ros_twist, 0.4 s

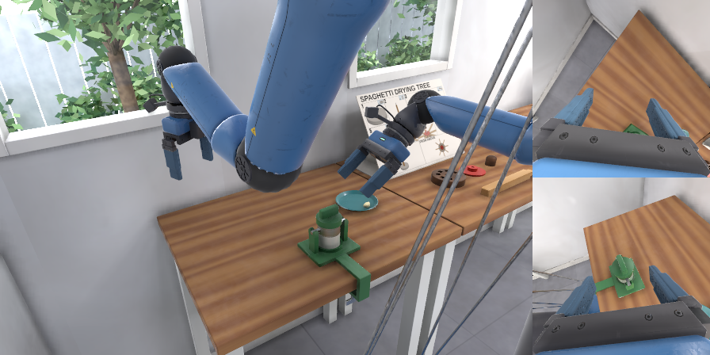R 312 -98 174, 30 68 -67, 91 -41 0, 94. L 572 171 231, 10 -2 -99, 28 -96 5, 94. Camera -106 493 532, 71 -56 -43, -65 -76 -7

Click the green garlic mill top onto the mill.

right_twist: {linear: {x: -0.006, y: -0.014, z: 0.014}, angular: {x: 0.00, y: 0.00, z: 0.00}}
right_gripper: {position: 0.094}
left_twist: {linear: {x: 0.000, y: 0.000, z: 0.000}, angular: {x: 0.00, y: 0.00, z: 0.00}}
left_gripper: {position: 0.094}
